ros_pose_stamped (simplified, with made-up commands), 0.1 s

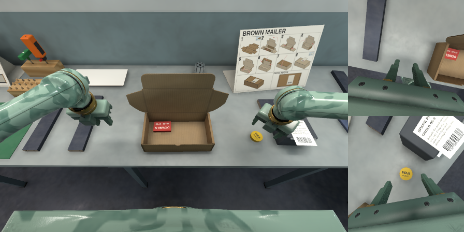R 418 -359 94, 18 -18 -97, -70 -71 0, 78. L 417 254 145, 17 1 -99, 1 -100 -1, 35. Base. Head 0 55. Camera 125 -1 601, 57 0 -82, 0 -100 0
right_pose: {position: {x: 0.4176, y: -0.3585, z: 0.0941}, orientation: {x: 0.917, y: -0.377, z: 0.120, w: 0.051}}
right_gripper: {position: 0.0783}
left_pose: {position: {x: 0.4173, y: 0.2543, z: 0.1450}, orientation: {x: -0.996, y: -0.005, z: -0.086, w: 0.003}}
left_gripper: {position: 0.0350}
base: {forward: 0.0000, left: 0.0000, turn_left: 0.000}
head: {pan: -0.002, tilt: 0.961}

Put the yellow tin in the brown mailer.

right_pose: {position: {x: 0.4209, y: -0.3595, z: 0.0806}, orientation: {x: 0.917, y: -0.377, z: 0.121, w: 0.051}}
left_pose: {position: {x: 0.4175, y: 0.2547, z: 0.1449}, orientation: {x: -0.996, y: -0.005, z: -0.086, w: 0.003}}
